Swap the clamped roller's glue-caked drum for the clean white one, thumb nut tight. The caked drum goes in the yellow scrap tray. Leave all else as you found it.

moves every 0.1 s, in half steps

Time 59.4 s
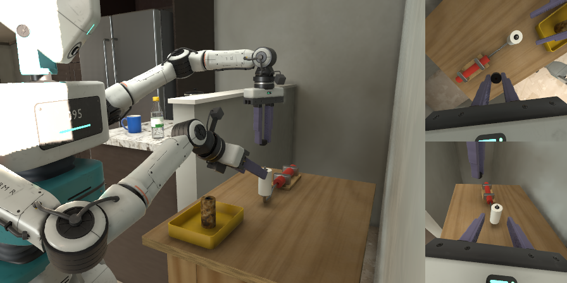C513 R526571450562552559569499428063e448563352 L539561490500600500415500447028e472496524

R441450442 L492502419
R450458451 L491502405
R463468464500498502500 L491502399e521492450
R478480480 L491506407e520498454
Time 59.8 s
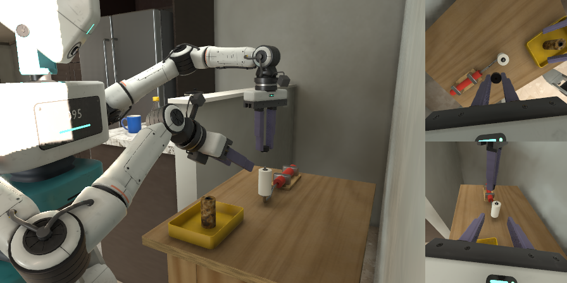C513 R516563440561553559570499428063e445561341 L537562469500600501415500447028e476494514

L493512423
L495518447
L496528476
L499528494
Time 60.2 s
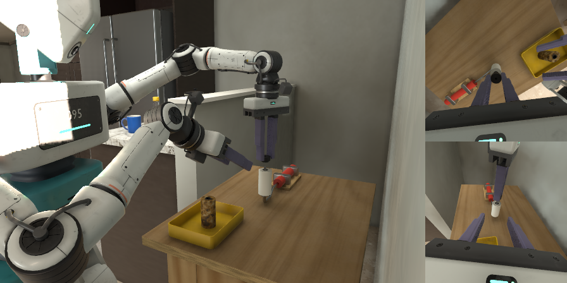C513 R516562440561553559570500428063e445561340 L536566460500600500415500447028e479494508

hold
hold
hold
L500506500
L500512500
